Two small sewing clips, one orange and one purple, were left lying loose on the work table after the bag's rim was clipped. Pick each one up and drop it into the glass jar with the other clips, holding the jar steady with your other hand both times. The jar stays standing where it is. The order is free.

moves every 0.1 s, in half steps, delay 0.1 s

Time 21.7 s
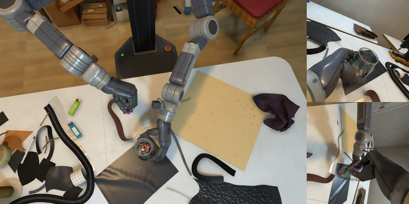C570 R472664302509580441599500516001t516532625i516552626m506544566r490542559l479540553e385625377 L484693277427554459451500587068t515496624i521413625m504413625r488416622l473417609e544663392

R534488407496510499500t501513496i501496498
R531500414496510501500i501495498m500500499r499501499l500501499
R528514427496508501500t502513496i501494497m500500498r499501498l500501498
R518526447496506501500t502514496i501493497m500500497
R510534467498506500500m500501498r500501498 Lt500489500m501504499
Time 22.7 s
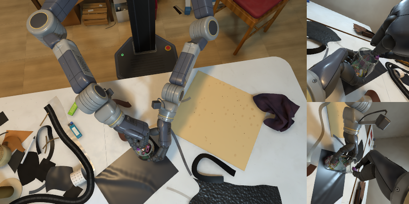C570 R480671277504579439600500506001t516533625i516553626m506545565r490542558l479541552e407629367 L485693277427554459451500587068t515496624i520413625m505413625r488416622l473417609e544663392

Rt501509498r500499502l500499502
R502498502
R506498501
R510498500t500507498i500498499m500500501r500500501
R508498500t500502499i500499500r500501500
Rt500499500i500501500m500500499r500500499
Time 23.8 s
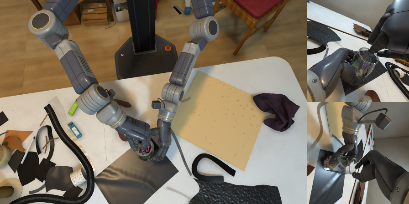C570 R481671276504579439600500506009t515527625i516558627m506544567r490541559l478540554e409629366 L485693277427554459451500587068t515496624i520413625m505413625r488416622l473417609e544663392

Rt500503499m500500506r500498504
Ri500501499m500500502r500499503l501499503
R501496504t500499500i500501499m500500502l500500502 Lt500492500i500504500
R501492506t500490500i500509499m500500502r500500502 Lt500497500i500501500m500501500r500501500
R498484509t500482500i500518500l500500501 Lt500501500i500499500m500499500r500499500l500499500
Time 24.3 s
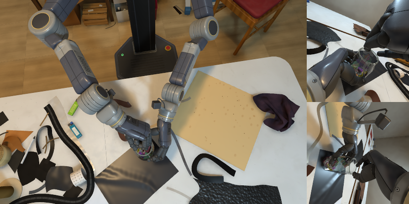C570 R481671276504579439600500506011t515528624i515565626m506544573r490540564l479539559e409629366 L485693277427554459451500587069t515496624i520413625m505413625r488416622l473417609e544663392

R494476511t500479500i500521500r500500502 Lt500502500i500498500m500498500r500497500l500497500
R492472518r500501501 Lt500503500i500497500m500496500r500496500l500497500
R489468527 Lt500504500i500496500m500495500r500495500l501498500
R485466534 L503498504t500510500i500488500m500488500r500485500l500486496
R480466541i500501500e459478517 L510498510t500513499i500487500m500485500r500481500l500484494
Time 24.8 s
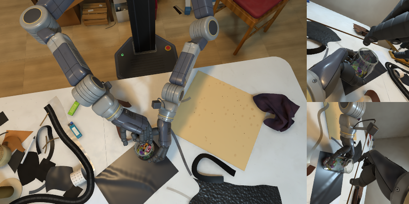C570 R479664281504579438600500506045t515506625i515587626m506544574r490540566l479539559e404626368 L485693277427554459451500587078t515501624i521408625m504408625r487411622l473413609e544663392

R477468548e453478520 L520496516l499487494
R476470550 L535494523t500504499i500495499l499493496
R476474550 L547490529
R476474552e460480525 L558482535
R476476552e459478529 L563472538
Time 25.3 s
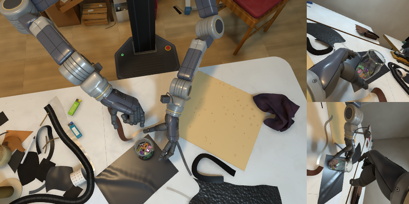C570 R471655295504579438600500506046t515505624i515588626m506544574r490540566l479539559e388619376 L495690283427554459451500587096t515513623i521394624m504394625r487393622l472398603e554668399

R476478552e463484528 L561462538
R476480552e463488530 L554454536l500498499
R479482545e467488529 L547448527
R483488536e474494524 L537452523
R489492525e483498516 L526462517
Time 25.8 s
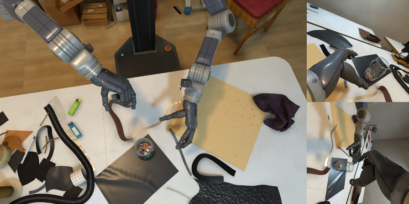C570 R466651307504579438600500506046t515505624i515588626m506544574r490540566l479539559e379615383 L509680291427554459451500587096t515513623i521394624m504394625r487393622l472396603e565669405

R493494518e493494508 L517476511
R496496509 L507488505
hold
hold
hold
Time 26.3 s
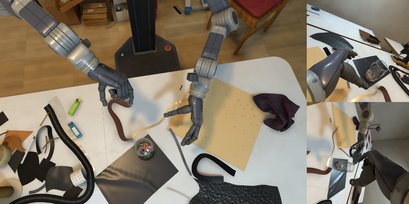C570 R464650310504579439600500506046t515505624i515588626m506544574r490540566l479539559e376614386 L512675293427554459451500587096t515513623i521394624m504394625r487393622l472396602e569668406

hold
hold
hold
hold
hold
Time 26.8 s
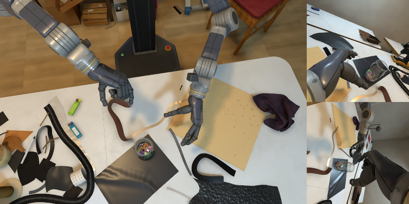C570 R464650310504579439600500506046t515505624i515588626m506544574r490540566l479539559e377614386 L512675293427554459451500587096t515513623i521394624m504394625r487393622l472396602e568668407

hold
hold
hold
hold
hold
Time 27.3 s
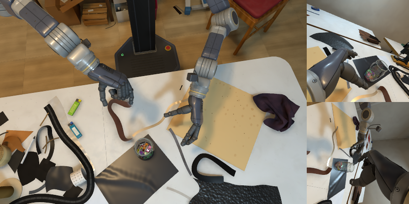C570 R464650310504579439600500506046t515505624i515588626m506544574r490540566l479539559e377614386 L512675293427554459451500587096t515513623i521394624m504394625r487393622l472396602e568668407

done
